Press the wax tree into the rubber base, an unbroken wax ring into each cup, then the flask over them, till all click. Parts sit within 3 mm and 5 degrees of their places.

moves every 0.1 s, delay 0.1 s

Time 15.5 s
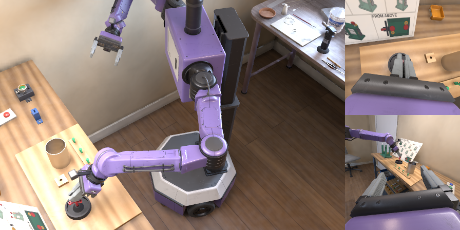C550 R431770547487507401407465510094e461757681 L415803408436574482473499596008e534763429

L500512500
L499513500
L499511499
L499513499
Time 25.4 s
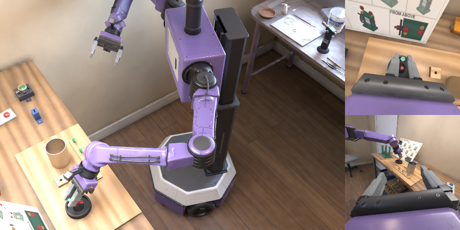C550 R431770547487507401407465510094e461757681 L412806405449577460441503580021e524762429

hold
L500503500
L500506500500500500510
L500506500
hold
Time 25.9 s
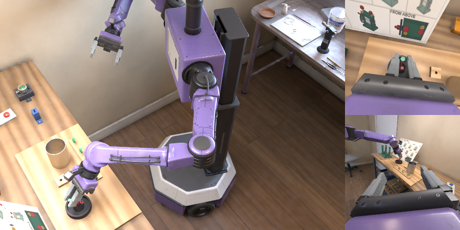C550 R431770547487507401407465510094e461757681 L412806405449577460441503580026e524762429

hold
hold
hold
L500491501
L500482501
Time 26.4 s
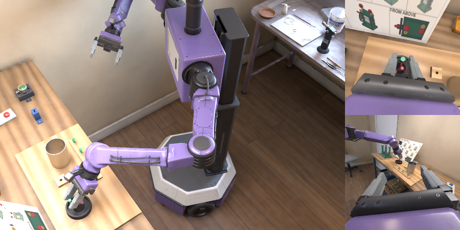C550 R431770547487507401407465510094e461757681 L412807405449577460441503580031e524762429

L500471503
L499467507
L496468523e495496500
L494473541500500500503e490497501
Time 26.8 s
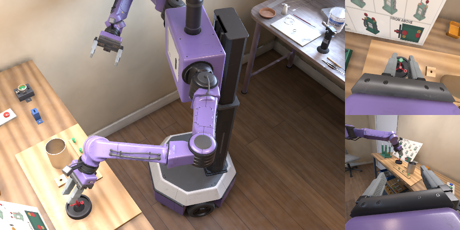C550 R431770546487507401407465510094e461757681 L412796407449576460441502580031e524761429

L492482557500501500500e485497502
L490488563e483497502
L490494566501501501500
L490499567501501501504
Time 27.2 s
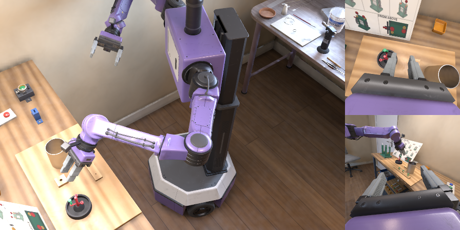C550 R431770547487507401407465510094e461757681 L409791428449576461441502581034e518760430

L490502567
L490505567
L490509566
L490513566501501500500
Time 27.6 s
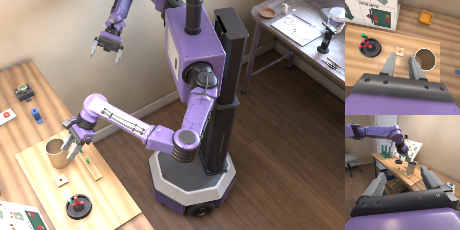C550 R431770547487507401407465510094e461757681 L405793451448576461442501581038e508758432

L491518564
L491524561501501501503e464505516
L493532552e466511517
L494539541
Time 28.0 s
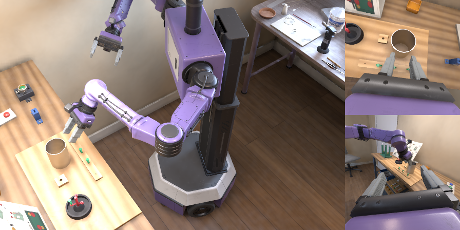C550 R431770547487507401407465510094e461757681 L402800473447576462442500582041e495759438

L497537525
L499530512
L500517503
hold
